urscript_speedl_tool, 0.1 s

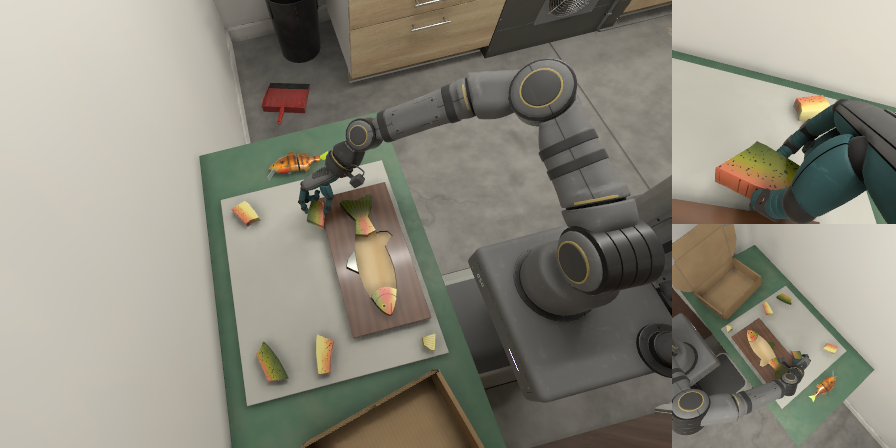R -101 763 361, -6 88 -48, -100 -2 8, 19, tips 13 17 105, 13 61 105, 5 37 55. Base. Camera 838, -6 92 39, 100 7 0

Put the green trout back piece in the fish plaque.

speedl(in_tool([0.131, -0.201, 0.062, 0.22, 0.01, -0.33]), a=5)
rq_move(243)
set_thumb([0.000, 0.000, 0.000])
set_index([0.000, 0.000, 0.000])
set_middle([0.000, 0.000, 0.000])
set_base([0.000, 0.000, 0.00])
